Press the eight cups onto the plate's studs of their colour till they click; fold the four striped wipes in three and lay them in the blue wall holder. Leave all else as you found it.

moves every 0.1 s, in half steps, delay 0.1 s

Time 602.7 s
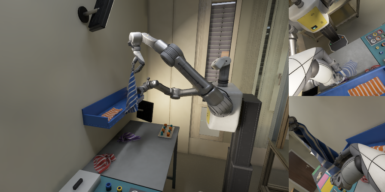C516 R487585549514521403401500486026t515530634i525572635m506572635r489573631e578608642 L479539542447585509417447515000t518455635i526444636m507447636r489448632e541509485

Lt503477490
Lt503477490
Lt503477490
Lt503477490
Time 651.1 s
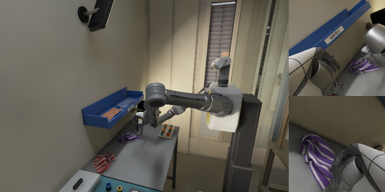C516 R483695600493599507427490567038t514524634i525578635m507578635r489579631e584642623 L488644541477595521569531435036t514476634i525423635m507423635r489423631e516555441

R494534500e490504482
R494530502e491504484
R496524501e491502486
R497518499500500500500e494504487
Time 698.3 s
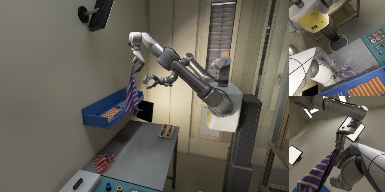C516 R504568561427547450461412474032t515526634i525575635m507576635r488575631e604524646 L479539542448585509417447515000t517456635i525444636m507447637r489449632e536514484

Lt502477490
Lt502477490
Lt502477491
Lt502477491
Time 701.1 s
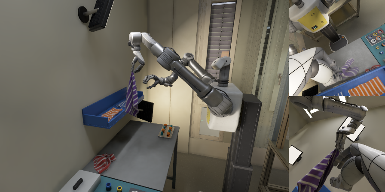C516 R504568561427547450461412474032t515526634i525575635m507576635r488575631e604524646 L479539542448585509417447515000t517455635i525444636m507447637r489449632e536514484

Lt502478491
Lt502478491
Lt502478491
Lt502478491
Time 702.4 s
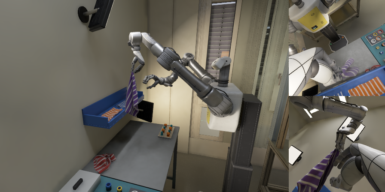C516 R504568561427547450461412474032t515526634i525575635m507576635r488575631e604524646 L479539542448585509417447515000t517455635i525444636m507447637r489449632e536514484

R495502497492498488500t500504500i500498500 Lt502478491
R491506497487496481500t500499500i501500500 Lt502478491
R489506497484494476500t500502500i500498500m500497500 Lt502478491
R487506498481494475500t500506499i500497499m500498500 Lt502478491
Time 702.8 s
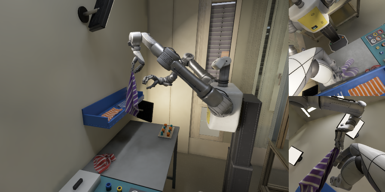C516 R503569561431550447455414478030t515528634i525574635m507576635r489573631e604524646 L479539542448585509417447514000t517455635i525444636m507447637r489449632e536514484

R487508498481494475500t500499500i499500500m500500501 Lt502478491
R486508496481494475500t500498500i500501500 Lt502478491
R486508496480494473500t500505499i500497500m500498500 Lt502478491
R486508496480494473500t500499501i500501501m500498500 Lt502478491
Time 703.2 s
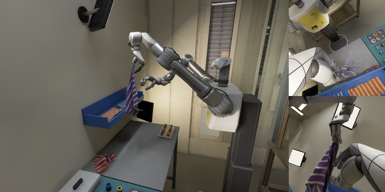C516 R500571560444553437440421487029t515528634i524573635m507574636r489573631e602527647 L479539542448585509417447515000t517455635i525444636m507447637r489449632e536514484

R487510498481494475500t500501500i500500501m500498499 Lt502478491
R486508496481494475500t500498501i500501500m500499500e481516500 Lt502478491
R487508498481494475500e482512497 Lt502478491
R486508496483494474500 Lt502478491
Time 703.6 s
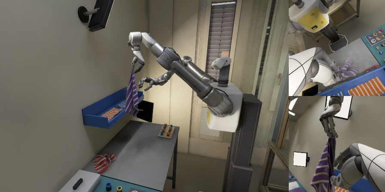C516 R497574560457553427426433494026t515530634i525572636m507572635r489573631e600530648 L479539542448585509417447515000t517455635i525444636m507447637r489449632e536514484

R486512496482494472500 Lt502478491
R486510496480494473500 Lt502478491
R487510498481494475500 Lt502478491
R487510498481494475500 Lt502478491
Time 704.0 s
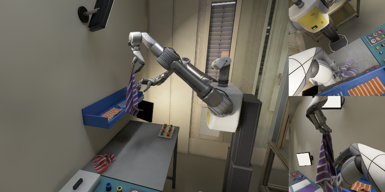C516 R495576559471550418414448498026t515530634i525572635m507572635r489573631e597535649 L479539542448585510417447514000t517455635i525444636m507447637r489449632e536514484

R486510496481494475500 Lt502477491
R486512496481494475500 Lt502477491
R486512496481494475500 Lt502478491
R486512496480494473500 Lt502478491
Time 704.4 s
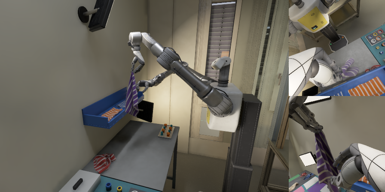C516 R492578558484543411406465500026t515530634i525572635m507572635r489573631e593544651 L479539542448585509417447515000t517455635i525444636m507446637r489449632e536514484

R486510496480494473500 Lt502478491
R488510496481494475500 Lt502478491
R488512496481496475500e478566503 Lt502478491
R490514489481496475500e474564498 Lt502478491
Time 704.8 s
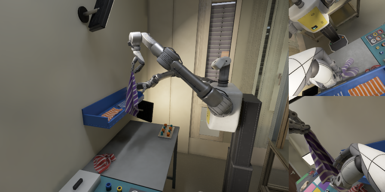C516 R489580558496532405401484499026t515530634i525572635m507572635r489573631e589555653 L479539542448585510417447515000t517455635i525444636m507446637r489449632e536514484

R491514480484496478500e472554492 Lt502478491
R499510466489496485500e472528486 Lt502478491
R506510454 Lt502478491
R511508452 Lt502478491
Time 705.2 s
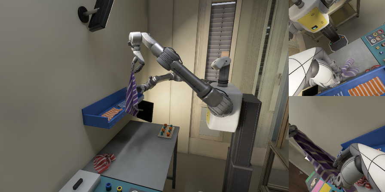C516 R487583555503521402400500497026t515530634i525572635m507572635r489573631e585564652 L479539542448585509417447515000t517455635i525444636m507446637r489449632e536514484

R513506458 Lt502478491
R512504466 Lt502478491
R510504472 Lt502478491
R508502479 Lt502478491
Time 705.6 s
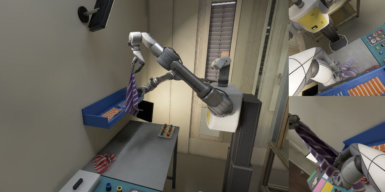C516 R489585546503521402400500496026t515530634i525572635m507572635r489573631e582560649 L479539542448585510417447514000t517455635i525444636m507446637r489449632e536514484

R508502485 Lt502478491
R505498490 Lt502478491
R504498494 Lt502478491
Lt502478491
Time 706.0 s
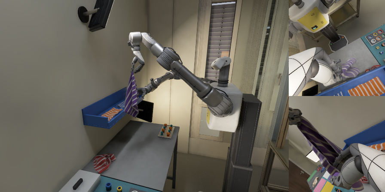C516 R490585543503521402400500496026t515530634i525572635m507572635r489573631e581557647 L479539542448585509417447515000t517455635i525444636m507446637r489449632e536514484

Lt502478491
Lt502478491
Lt502478491
Lt502478491
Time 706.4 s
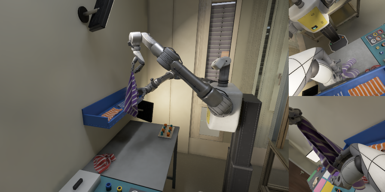C516 R490586543503521402400500496026t515530634i525572635m507572635r489573631e581557647 L479539542448585509417447514000t517455635i525444636m507446637r489449632e536514484

Lt502478491
Lt502478491
Lt502478491
Lt502478491
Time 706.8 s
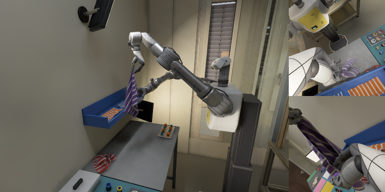C516 R490586543503521402400500496026t515530634i525572635m507572635r489573631e581557647 L479539542448585509417447514000t517455635i525444636m507446637r489449632e536514484

Lt502478491
Lt502478491
Lt502478491
Lt502478491
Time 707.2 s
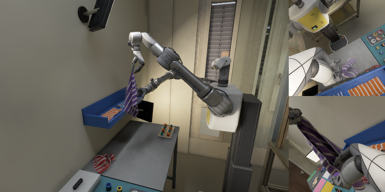C516 R490586543503521402400500497026t515530634i525572635m507572635r489573631e581557647 L479539542448585509417447514000t517455635i525444636m507446637r489449632e536514484

Lt502478491
Lt502478491
R504500494 Lt502478491
R508500491 Lt502478491
R509500489 Lt502478491
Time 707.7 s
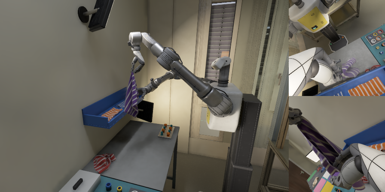C516 R490586543503521402400500497026t515530634i525572635m507572635r489573631e581557647 L479539542448585509417447514000t517455635i525444636m507446637r489449632e536514484

R507498489 Lt502478491
R507498489 Lt502478491
R507500489 Lt502478491
Lt502478491
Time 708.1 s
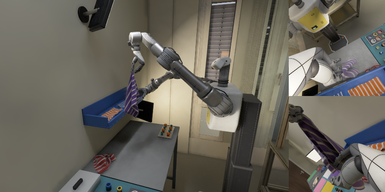C516 R491586542503521402400500497026t515530634i525572635m507572635r489573631e580556646 L479539542448585509417447514000t517455635i525444636m507446637r489449632e536514484

Lt502478491
Lt502478491
Lt502478491
Lt502478491
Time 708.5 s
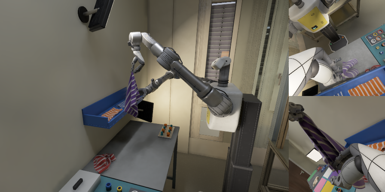C516 R491586541503521402400500496026t515530634i525572635m507572635r489573631e580555646 L479539542448585509417447514000t517455635i525444636m507446637r489449632e536514484

Lt502478491
Lt502478491
Lt502478491
Lt502478491
Lt502478491
R505498496500504500500 Lt502478491
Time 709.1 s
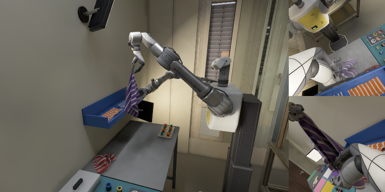C516 R491586541503521402400500496026t515530634i525572635m507572635r489573631e580555646 L479539542448585509417447515000t517455635i525444636m507446637r489449632e536514484

R505498496500508500500 Lt502478491
R506496494500514500500 Lt502478491
R508496491500520500500 Lt502478491
R509496491500524500500e496410449 Lt502478491
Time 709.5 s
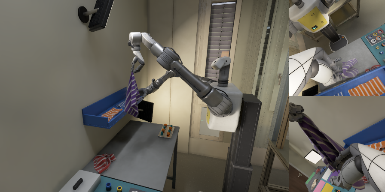C516 R492586541498520402400500502026t515530634i525572635m507572635r489573631e581549644 L479539542448585509417447515000t517455635i525444636m507446637r489449632e536514484

R509496491502524499500e494410439 Lt502478491
R509496491502524499500e492418433 Lt502478491
R509498491502524499500e492428431 Lt502478491
R509498491502524499500e490434425 Lt502478491
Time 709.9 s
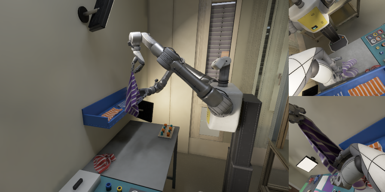C516 R492586540482520404402500519026t515530634i525572635m507572635r489573631e581531633 L479539542448585509417447514000t517455635i525444636m507446637r489449632e536514484

R509498489502524499500e488434413 Lt502478491
R508502487500522500500e485424379 Lt502478491
R506502487500520500500e488416337 Lt502478491
R507498489502518499500e495426320 Lt502478491
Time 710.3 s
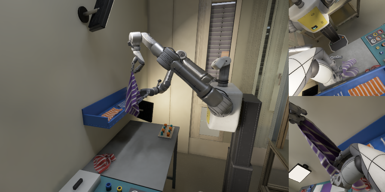C516 R493586539466520408406500535026t515530634i525572635m507572635r489573631e579516615 L479539542448585509416447515000t517455635i525444636m507446637r489449632e536514484

R506494492502514499500e499448327 Lt502478491
R505494496501508502500e499474376 Lt502478491
R502496499e496494438 Lt502478491
Lt502478491
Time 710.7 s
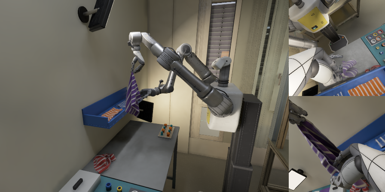C516 R493585538458521412410500543026t515530634i525572635m507572635r489573631e580503583 L479538541448585510416447514000t517455635i525444636m507446637r489449632e536514484

Lt502478491
Lt502478491
Lt502478491
Lt502478491
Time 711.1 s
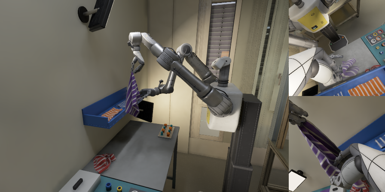C516 R493585539457521412410500544026t515530634i525572635m507572635r489573631e580503580 L479539542448585509416447515000t517455635i525444636m507446637r489449632e536514484

R507498496 Lt502478491
Re497502491 Lt502478491
Lt502478491
Lt502478491
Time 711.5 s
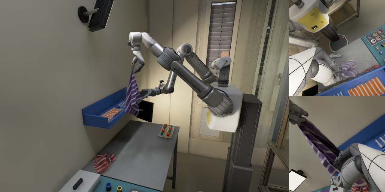C516 R494585538457521412410500544026t515530634i525572635m507572635r489573631e580503579 L479539542448585510417447514000t517455635i525444636m507446637r489449632e536514484

Lt502478491
Lt502478491
Lt502478491
Lt502478491
